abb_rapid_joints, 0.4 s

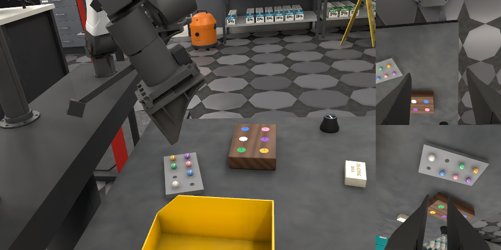R joints 26 -3 125 33 93 2, 339 -174 102, 39 13 -91, -39 92 -3, 26. L joints 46 16 88 72 91 43, 269 44 167, 7 -4 -100, 5 100 -3, 75. Camera 452 -651 363, -15 88 -45, 99 11 -10
T_ROB_R: MoveAbsJ [25.6,-2.6,125.2,33.3,92.8,1.8], vmax, fine, tool0;
T_ROB_R: g_MoveTo 26.0;
T_ROB_L: MoveAbsJ [46.1,15.8,88.0,72.0,91.2,43.4], vmax, fine, tool0;
T_ROB_L: g_MoveTo 75.0;

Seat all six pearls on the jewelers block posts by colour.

T_ROB_R: MoveAbsJ [29.7,-3.0,132.2,23.9,93.1,0.9], vmax, fine, tool0;
T_ROB_R: g_MoveTo 23.0;
